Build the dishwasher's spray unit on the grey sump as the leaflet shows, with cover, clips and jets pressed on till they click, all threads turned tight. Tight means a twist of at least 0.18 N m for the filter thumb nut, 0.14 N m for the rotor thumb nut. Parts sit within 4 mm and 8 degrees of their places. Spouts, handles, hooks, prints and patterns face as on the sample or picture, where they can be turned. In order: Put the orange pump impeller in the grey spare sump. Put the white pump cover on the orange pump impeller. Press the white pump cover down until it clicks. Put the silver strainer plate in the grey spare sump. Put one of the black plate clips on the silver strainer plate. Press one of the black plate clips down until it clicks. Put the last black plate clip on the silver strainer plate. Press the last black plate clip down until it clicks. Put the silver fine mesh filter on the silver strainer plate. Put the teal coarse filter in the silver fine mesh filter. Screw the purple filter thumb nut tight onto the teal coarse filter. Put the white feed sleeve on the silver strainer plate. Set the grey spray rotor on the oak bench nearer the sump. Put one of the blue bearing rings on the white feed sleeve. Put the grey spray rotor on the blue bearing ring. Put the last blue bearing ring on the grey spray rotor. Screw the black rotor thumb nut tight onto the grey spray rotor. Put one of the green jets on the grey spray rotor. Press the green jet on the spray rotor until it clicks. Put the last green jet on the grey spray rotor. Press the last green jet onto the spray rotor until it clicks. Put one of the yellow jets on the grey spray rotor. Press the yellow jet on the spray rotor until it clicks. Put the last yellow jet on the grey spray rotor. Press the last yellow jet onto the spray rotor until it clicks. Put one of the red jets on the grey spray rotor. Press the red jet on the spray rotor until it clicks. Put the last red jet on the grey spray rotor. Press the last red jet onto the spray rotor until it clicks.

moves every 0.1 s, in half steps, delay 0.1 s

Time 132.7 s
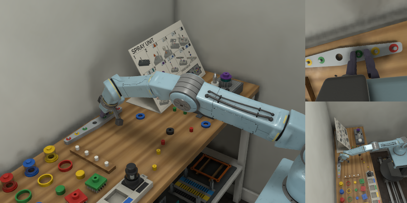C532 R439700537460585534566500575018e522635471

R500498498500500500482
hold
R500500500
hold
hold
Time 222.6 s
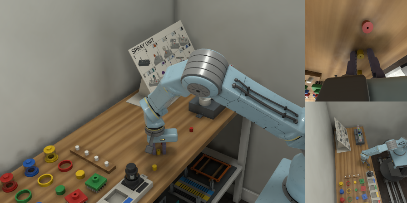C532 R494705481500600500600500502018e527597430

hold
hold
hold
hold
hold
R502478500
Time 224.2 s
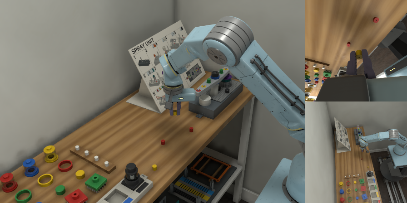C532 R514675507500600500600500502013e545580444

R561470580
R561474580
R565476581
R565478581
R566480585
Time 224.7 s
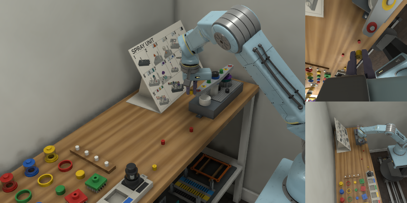C532 R531667529500600500600500502013e552579459

R565482583e518516558
R565484583
R563486582
R566484585
R564484583
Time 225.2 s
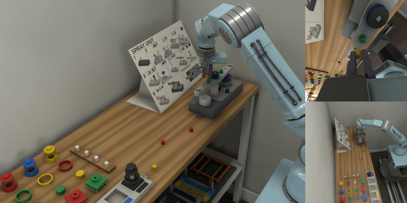C532 R549662552500600500600500502013e559584476

R563484582502500498500
R565486583
R563492580
R554516571
R539540554
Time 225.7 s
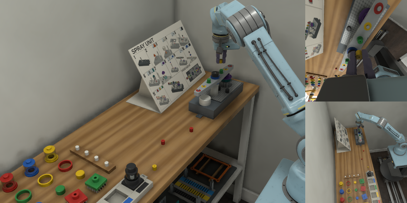C532 R566660574500600500600500502013e569593495

R521544530
R508534512e494520513
R500518500
R498512500
hold
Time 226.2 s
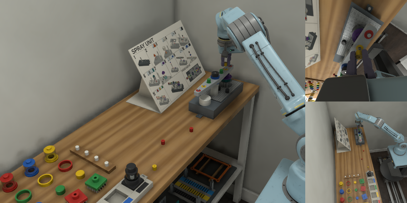C532 R570669580500600500600500502013e569598499

hold
R500500500
hold
hold
R502504498
R505510497
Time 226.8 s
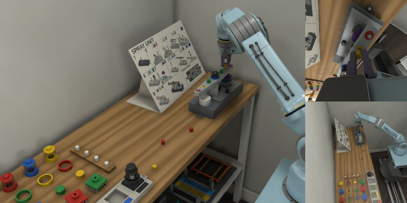C532 R571669579500600500600500502013e569598499

R502512498
R500512500
R500512502495498503500
R500512502491496506500
R500508502493498507500
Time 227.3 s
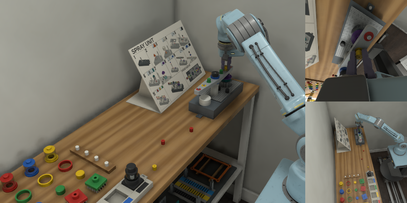C532 R571672579498600497600502503013e570600501

hold
R500500500500500500500
hold
R500500500500500500510
R500500500500500500508
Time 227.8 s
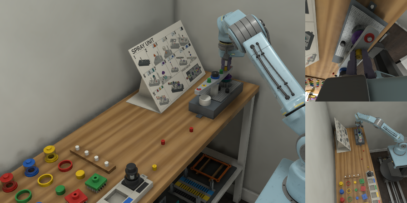C532 R571673580496600496600504504015e571600502

hold
hold
R500498500
R498490500502500498500
R496480499505500497500
R496476499505500495500
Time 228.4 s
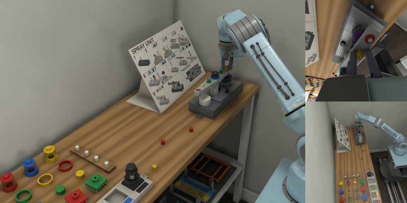C532 R571671580497600497600503504021e570599501

R498478500505500495500
R500486500
hold
R500500500
R500500500500500500485
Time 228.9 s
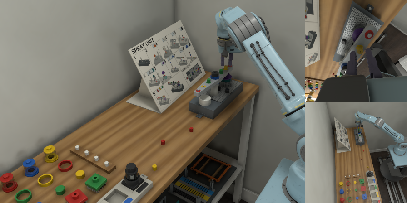C532 R570667580500600500600500504021e569598499

hold
hold
hold
R500502500
R500508500497500504500
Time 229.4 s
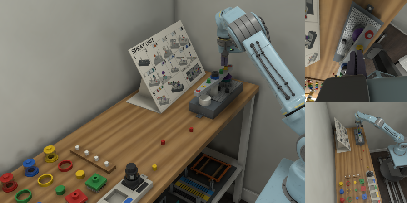C532 R570667579500600500600500504003e569598499

R502516502493500507500
R504522503491500506500
R500522502493500505500
R500530502495500503500
R500536502496500501500
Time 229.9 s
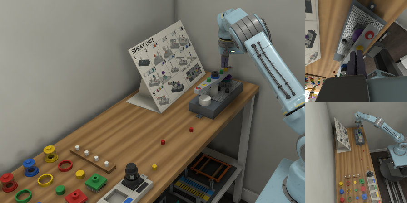C532 R571670580495600495600505503002e572600503

R500536502496500501500
hold
hold
R498522500502500498500
R498512500505500495500
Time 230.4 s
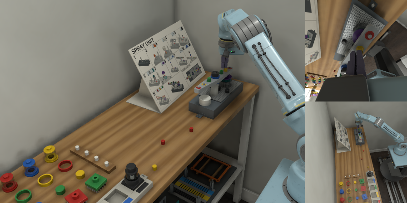C532 R571670580495600494600506503002e572601503

R498498498509500494500
R498484498509500494500
R498474498507500495500
R497470495
R484478475
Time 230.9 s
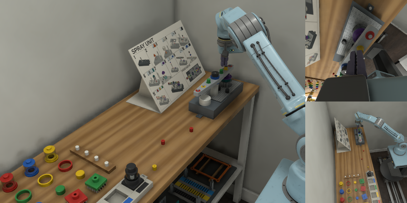C532 R570666579500600500600500503003e570597498

R466486449500498500500
R452488428500496500500e465458437
R446492417500496500500
R441496410500496500500
R441498410500496500522
